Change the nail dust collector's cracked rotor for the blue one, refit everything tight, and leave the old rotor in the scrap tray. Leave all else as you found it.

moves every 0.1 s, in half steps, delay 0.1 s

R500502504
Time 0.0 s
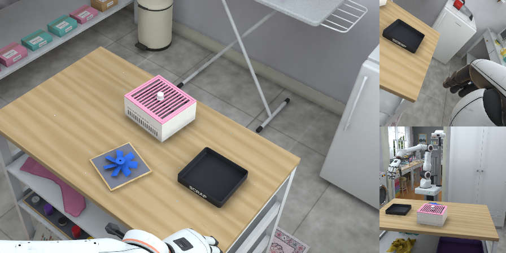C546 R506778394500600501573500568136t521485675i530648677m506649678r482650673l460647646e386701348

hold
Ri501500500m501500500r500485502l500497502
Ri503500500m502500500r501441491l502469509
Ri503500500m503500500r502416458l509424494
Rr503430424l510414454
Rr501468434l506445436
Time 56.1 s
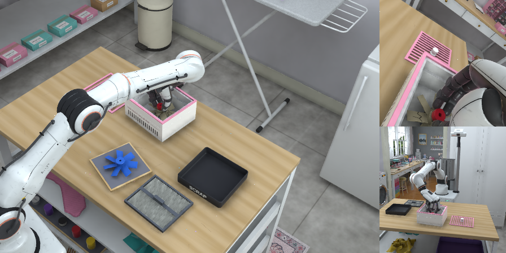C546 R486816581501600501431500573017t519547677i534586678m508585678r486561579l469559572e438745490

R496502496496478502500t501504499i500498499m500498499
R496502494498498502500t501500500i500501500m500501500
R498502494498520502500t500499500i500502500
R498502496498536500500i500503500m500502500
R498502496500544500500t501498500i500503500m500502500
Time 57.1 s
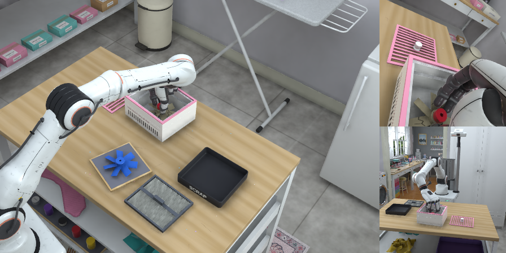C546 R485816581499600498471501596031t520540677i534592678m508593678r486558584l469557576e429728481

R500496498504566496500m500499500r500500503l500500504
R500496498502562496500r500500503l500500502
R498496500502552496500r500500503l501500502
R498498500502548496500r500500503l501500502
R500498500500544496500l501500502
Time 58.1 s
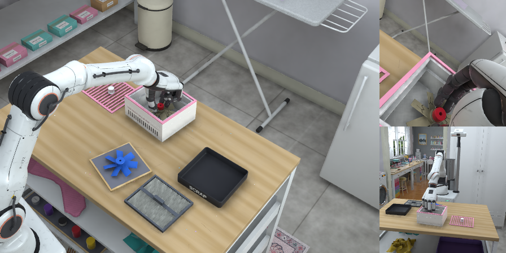C546 R485816580498600500568501573030t521541677i534592678m509592678r486557594l469555585e410714475

R500498502500546498500
R500498502500548498500
R498498502500556496500
R498500500500566496500
R500500500500574498500
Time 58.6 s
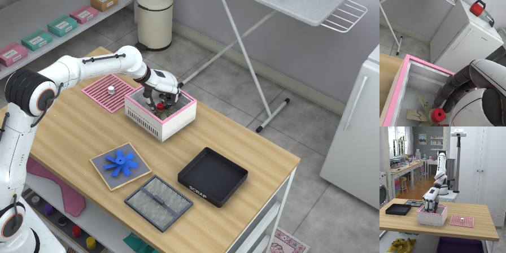C546 R485816581498600500592501539030t521541677i534592678m509592678r486557594l470555585e408716479

R500500502500576498500
R500502502500574498500
R498502500498572500500
R500502498498572500500
R498502500500570500500t501502500i499499500m500498500
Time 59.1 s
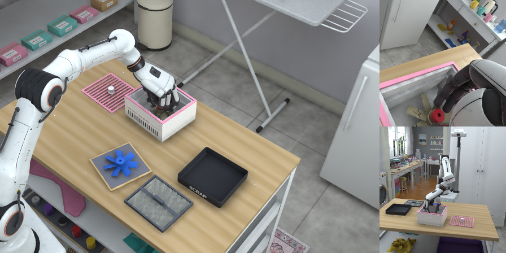C546 R485816581499600501593501464030t521541677i534592678m509592678r486557594l470555585e411731497

R500502500500560500500t501505500i500496500m500494500
R500502498498548500500t500505500
R502502496498542500500t500505500i500496500m500494499
R502504496500536500500t500499500i500496501m500494500
R500504496500520500500i500501500
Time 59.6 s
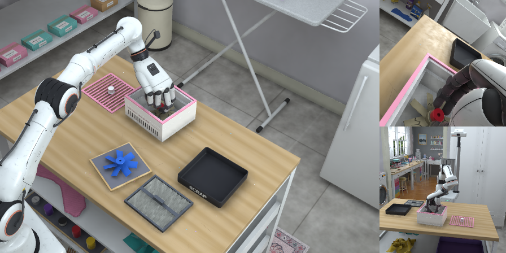C546 R485816581500600501564500423021t521545677i534588678m509586678r486557594l470555585e416752510

Rt501505498i499499499m500499499l501500499
Rt501511498i499498499m500498498r499501497l501501497
Rt501512497i499496499m500497497r500500496l501501496
R502500496500494500500t501509498r500500496
R502500496500480500500r500500496l501501496
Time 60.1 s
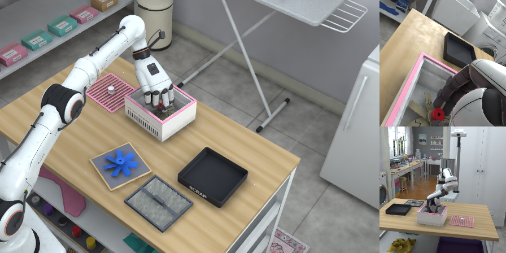C546 R485816581500600500561500420018t521547676i534588678m509585678r486557590l470556581e417754510

R502500496500466500500r500500496
R502498496500460500500t501509498i499495499m500496499r500501496l500501497
R502498498502450500500t501511497m500495498r500501496l500501497
R500498498502438498500t501512497i499494498r500501496l500501497
R500498498502432498500r499501496l500501497
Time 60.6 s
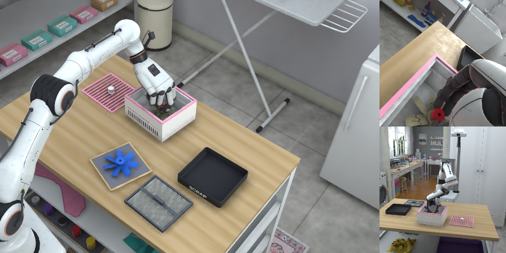C546 R485817581499600500583501444018t521546676i533587678m509584677r486557585l470558577e413738502

R500498498502428500500r499501497l500501497
R500498498502426500500r499501497l500501497
R500498498502426498500
R498498498502428498500r500502499
R498498498502426500500
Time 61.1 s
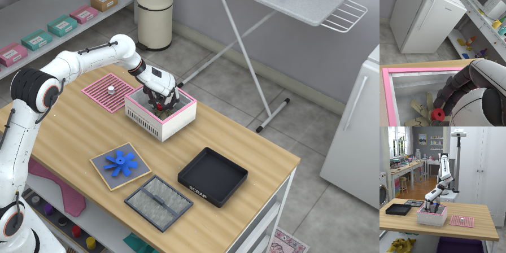C546 R485817581499600499600501509018t521547676i533587678m509584677r486559580l469559572e408720486

R498498498504432502500
R498498498504446502500
R498498498502454500500
R498498500502456500500
R498498500502458502500
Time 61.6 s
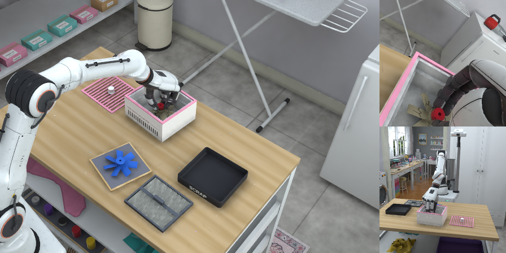C546 R485816581500600498575501566018t521547676i533588678m509585678r486560580l469559572e410714476

R498498498502460502500
R498500498502460502500
R498500498502460502500
R496500498502458502500
R496500498502458504500
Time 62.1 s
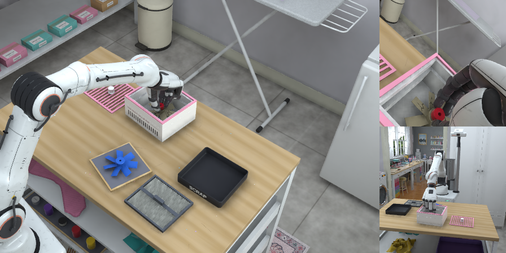C546 R486816581501600499547501588018t521547676i533588678m509585678r486560580l469559572e414715474

R496500498500456504500
R496500498500448504500
R496500498500442504500
R496500496500436504500
R496502496500430504500
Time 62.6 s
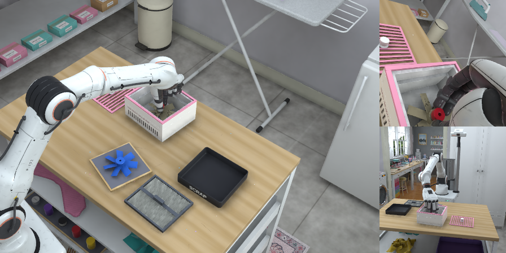C546 R486816581501600499501501600018t520547676i533588678m509585678r486560580l469559572e422721477

R496502496500426504500
R496502496498428504500
R496502496498436504500
R496502496498448504500
R496502494498456502500t504511497m499494498r499501499
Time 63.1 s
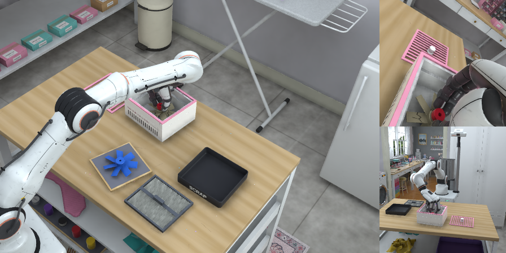C546 R486816581501600500439500579018t520547676i533587678m509585678r486560580l469559572e435739487

R496502494496468502500t502506498i500497499m500497499r500501500
Rt500501500i500499500m500499500r500499500
R496502494498508502500t500499500i500501500m501501500r500499500
R496502494498530502500t500499500i500502500m500502500
R498502494498542500500t501499500i500503500m500503500
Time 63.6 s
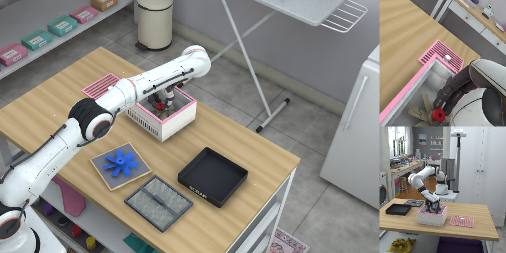C546 R486816581500600500423500564020t519545677i533587678m509586678r486560580l469559572e440750492

R500502496500548500500t501499500i500504500m500503500
R500500496502560498500t501497500m500504500
R502500496502570498500i500501500
R500498496502574496500r500499502l500499502
R500498498502574496500t501499500r500496504l500498505
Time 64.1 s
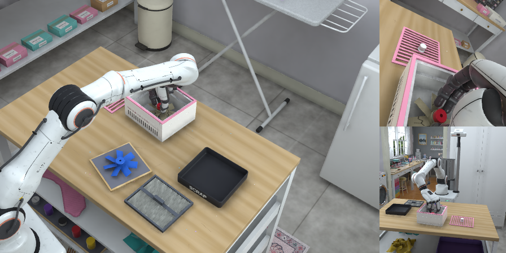C546 R485816581498600499464501593028t520542677i533591678m509591678r486559580l469559572e430730482

R500498498502570496500i500501501r501498508l500498504
R500498498502566496500t501500500r500499506l501498507
R500498498502556496500t501500500i500501500r500499505l501500505
R498498498502550496500r499500503l501500504
R500500498500546496500r500500503l500500502
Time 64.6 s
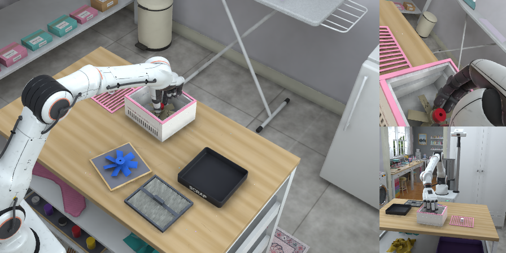C546 R485816581498600499526501597030t521541677i533592678m509592678r486556588l469556580e418718475

R500498500500542496500r500500503l500500502
R500498500500540496500r500500503l500500502
R498498500500542496500l501499502
R500498500502540496500r500501502
R500498500502542496500
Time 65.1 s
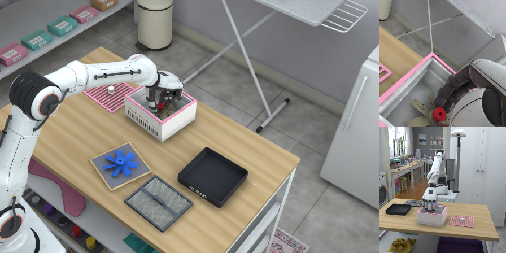C546 R485816581498600499562502578030t521541677i533592678m509592678r486556593l469556583e412715475

R500500500500544498500
R500498500500544498500
R500498500500552498500
R500498500498562498500
R500500502498570496500
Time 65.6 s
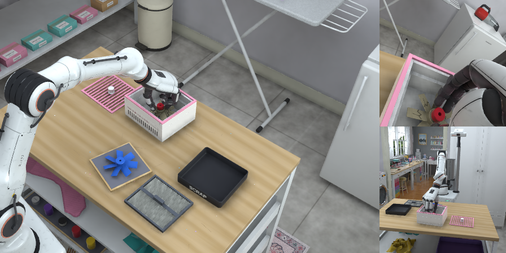C546 R485816580498600501589501545030t521541677i533592678m509592678r486557594l470556584e408715478

R500502502500574496500
R500500502500574498500
R500500500498574498500
R500502500498572498500
R500502500498570500500
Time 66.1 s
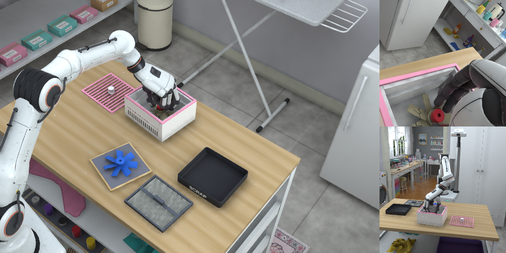C546 R485816581499600501597501477030t521541677i533592678m509592678r486557594l470556584e409726492

R500502498500566500500t500505500i500496500m500495500
R502504498500554500500
R502502498498544500500t500505500i500496500m500495500
R502502496498542500500t500501500i500495500m500495500
R502504496500528500500t501500500i500499500m500495500
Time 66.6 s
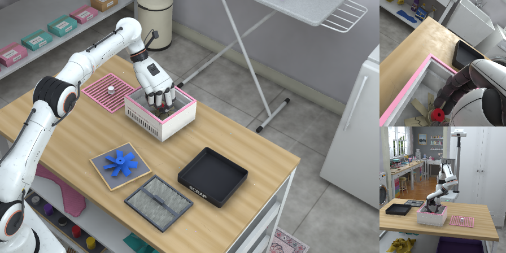C546 R485816581500600501570501429022t521545677i534589678m509587678r486557594l470556584e415746507

R502504496500512500500t501504499m500499499
Rt501509498i499498499m500498498r500501497l500500498
Rt501514496i499495498m500496497r500500496l501500496
Rt501510497i499496499r500500496l501501496
Rt501508498m500496499r500500496l501501496
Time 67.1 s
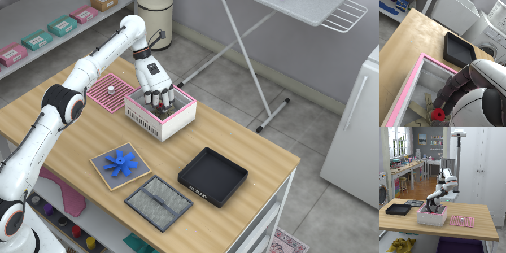C546 R485816581500600500560500420019t521546677i533587678m509586678r486557591l470556582e417755511

R502500496500494500500t501508498r500500496l501501497
R502500496500478500500r500500496l500501497
R500500496500464500500t501510498r499501496l500501497
R500500496500460498500t501510497r499501496l500501497
R500500498502450498500t501512497i500496499m500496498r500501496l500501497
